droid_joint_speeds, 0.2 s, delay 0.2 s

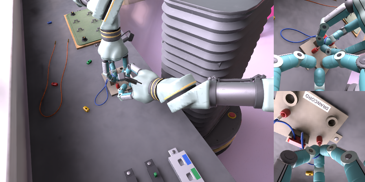R joints 72 32 -80 112 -148 113 153, 471 -115 61, 13 3 -99, 39 92 8, 0, tips 0 -7 147, 6 5 147, -8 4 147. L joints 71 33 -94 94 -60 36 -97, 482 -48 82, -5 -88 -47, -37 -42 83, 12, tips 0 14 132, 12 -7 132, -13 -7 133. Torso joints 301. Base. Camera 753 303 527, -44 -50 -74, -68 73 -8

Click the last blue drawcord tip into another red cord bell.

[-0.02, 0.00, 0.00, -0.02, -0.01, -0.02, -0.01, 1.00, 0.000, 0.000, 0.000, 0.000, 0.000, 0.000, 0.000, 0.000, 0.000, 0.00, 0.00, 0.00, -0.01, 0.00, 0.01, 0.00, 0.91, 0.000, 0.000, 0.000, 0.000, 0.000, 0.000, 0.000, 0.000, 0.000, 0.000, 0.000, 0.000, 0.00]
